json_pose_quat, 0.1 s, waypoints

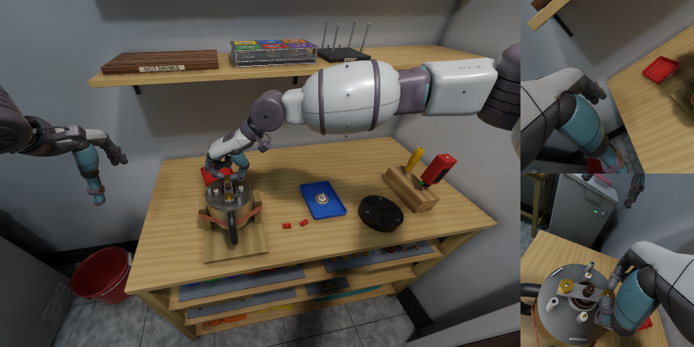R 667 8 190, 1 4 -100, 30 95 4, 6, tips 29 39 134, 26 75 136, 9 56 79. L 630 292 276, 0 0 -100, -100 0 0, 119, tips 22 14 152, 30 -130 154, 6 -130 154. Base. Head -10 42. Camera 203 -15 618, 73 -13 -67, -17 -99 0
{"right": {"position": [0.667, 0.008, 0.190], "rotation": [0.001, 0.150, 0.988, 0.020], "gripper": 0.006, "thumb": [0.029, 0.039, 0.134], "index": [0.026, 0.075, 0.136], "middle": [0.009, 0.056, 0.079]}, "left": {"position": [0.630, 0.292, 0.276], "rotation": [0.001, -0.709, 0.705, -0.002], "gripper": 0.119, "thumb": [0.022, 0.014, 0.152], "index": [0.030, -0.130, 0.154], "middle": [0.006, -0.130, 0.154]}, "base": [0.000, 0.000, 0.000], "head": [-0.173, 0.734]}

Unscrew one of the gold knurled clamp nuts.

{"right": {"rotation": [0.003, 0.244, 0.969, 0.019], "gripper": 0.007, "thumb": [0.030, 0.038, 0.134], "index": [0.026, 0.077, 0.136], "middle": [0.009, 0.056, 0.078]}, "left": {"position": [0.630, 0.292, 0.275]}, "base": [0.000, 0.000, -0.001], "head": [-0.176, 0.734]}
